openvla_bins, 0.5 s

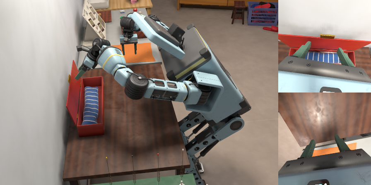R -62 -263 2059, 5 81 58, -100 9 -4, 66. L -321 -105 1686, -62 64 45, 4 -55 84, 88. Base. Camera 1154, -5 -81 -59

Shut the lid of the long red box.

128 128 128 128 128 128 152 119 116 131 136 104 123 205 128 128 128
